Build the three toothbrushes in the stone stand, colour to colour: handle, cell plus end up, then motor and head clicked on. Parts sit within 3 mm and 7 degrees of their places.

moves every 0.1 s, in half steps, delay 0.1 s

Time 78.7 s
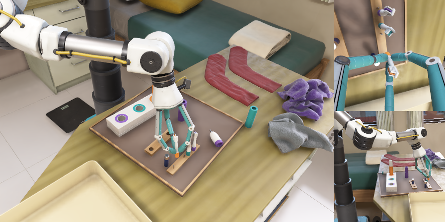C542 R512649384521594474524469408006t500491698i508505698m492505699e408569404

R470418618505482505500
R469424622504482507500
R467428624504482507500
R466432625504482507500e499496498
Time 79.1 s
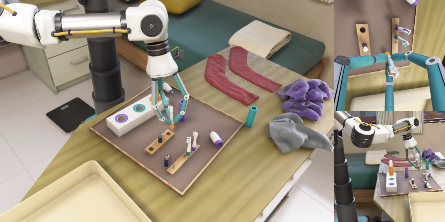C542 R507637401521595478534472410006t500491698i508505698m492505699e404566402

R466434627505482505500
R467438630507482506500
R467440630505482505500
R467444630505482505500
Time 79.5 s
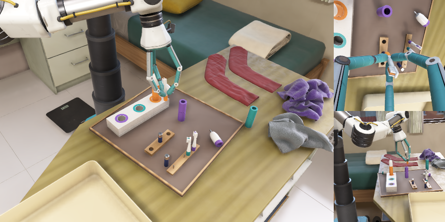C542 R502627420520596482543475413006t500491698i508505698m492505699e405565402

R466448627505482505500
R468458618505484505500
R472470602505486503500
R482488576503490503500e523496500
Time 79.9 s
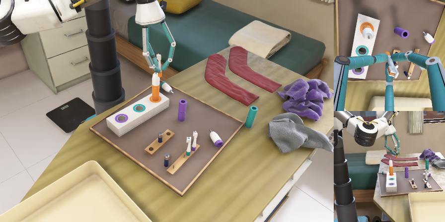C542 R497619440519597486552478417006t500491698i508505698m492505699e410566403

R487502548e512490495
R493508525501496502500e504488493
R496506514
hold
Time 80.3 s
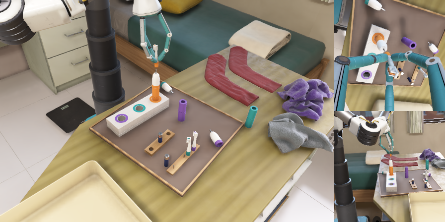C542 R494618449519597488555479419006t500491698i508505698m492505699e414565403

hold
hold
R501504502499496502500
R504508501497492503500
R503512503m515493494
